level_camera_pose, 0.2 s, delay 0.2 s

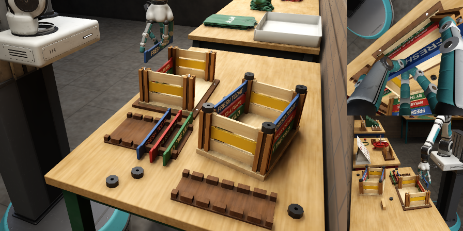R -52 358 1146, 0 100 0, 92 0 -38, 4, tips 0 -10 146, 92 -30 144, 6 8 147, -5 8 147, -90 -29 145. Base. Camera 558, 0 51 86, 100 0 0
R487590537500600500592500462004t500500500i500500500m500500500r500500500l500500500 B500500500

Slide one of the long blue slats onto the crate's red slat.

R487590537500600500592500462008t500522484i497500501m488485488r513479483
